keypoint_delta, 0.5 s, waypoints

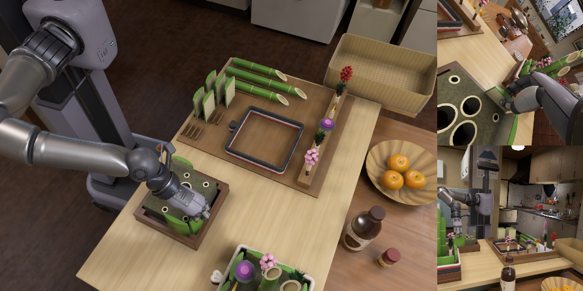R -82 742 310, 3 100 0, 89 -3 -45, 7, tips 12 30 104, 19 49 105, 5 49 105, -9 36 47. Base. Camera 851, -4 83 56, 100 4 0

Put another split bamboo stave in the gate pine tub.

R500503500505499496493499502t502508497i500495498m500496498r500500501 B500500500
